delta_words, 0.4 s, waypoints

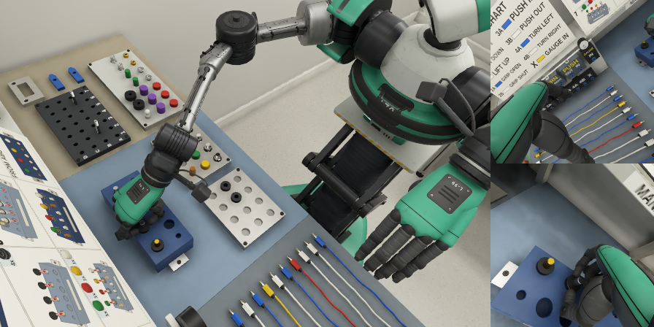R -126 680 308, 1 100 0, -74 1 -67, 12, tips 17 29 106, 18 65 107, 6 45 63, -10 43 56, -22 42 51. L 270 431 209, 0 100 0, 74 0 67, 96, tips 15 12 123, 21 -106 124, 4 -106 125, -13 -107 122, -28 -104 102. Base. Camera 727, 11 80 59, 99 -13 0

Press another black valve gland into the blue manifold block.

R up 13 tipaway 0 open 8t499493500i499505500m500500500r500500500l500499501 L left 1 B500500500
